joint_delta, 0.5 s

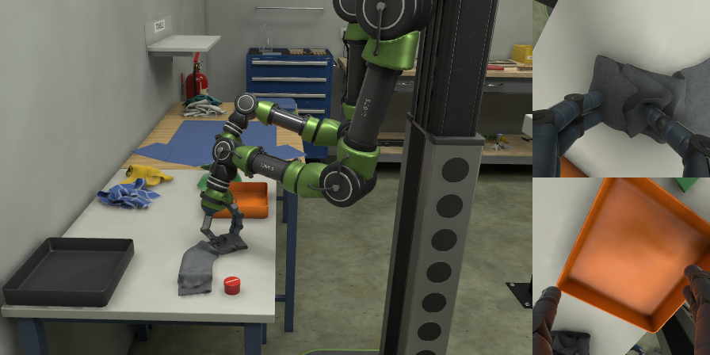R joints 15 -10 115 31 -80 129, 440 -263 106, -1 0 -100, -80 -60 1, 126, tips 0 -75 145, 12 74 147, -12 74 146. L joints -36 5 90 -26 -86 -107, 435 -13 38, -17 -13 -98, 78 59 -21, 43, tips 0 32 146, 12 -28 146, -12 -28 147. Torso joints 708. Base. Camera 319 1194 686, 0 -93 -37, -100 -1 1

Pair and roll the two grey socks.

Rt500500500i500500500m500500500 L448485517380499549497t500497500i500500500m500500500 B500500500
